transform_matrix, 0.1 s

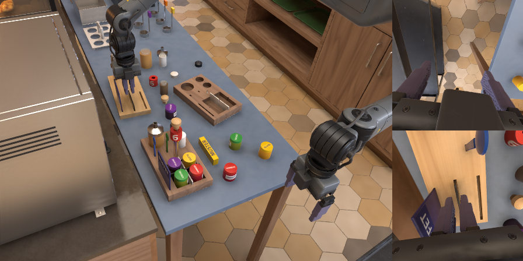R 526 -402 65, 0 0 -100, -100 3 0, 13. L 255 298 179, 0 0 -100, 0 -100 0, 94. Base. Camera 698 592 851, -30 -64 -71, -92 38 5
right matrix: -0.027 -1.000 -0.001 0.526 -1.000 0.027 0.002 -0.402 -0.002 0.001 -1.000 0.065; gripper: 0.013
left matrix: 1.000 0.000 0.000 0.255 0.000 -1.000 0.000 0.298 0.000 0.000 -1.000 0.179; gripper: 0.094
base: 0.000 0.000 0.000

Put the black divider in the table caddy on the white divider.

right matrix: -0.035 -0.999 0.005 0.525 -0.999 0.035 -0.004 -0.403 0.003 -0.006 -1.000 0.060; gripper: 0.021
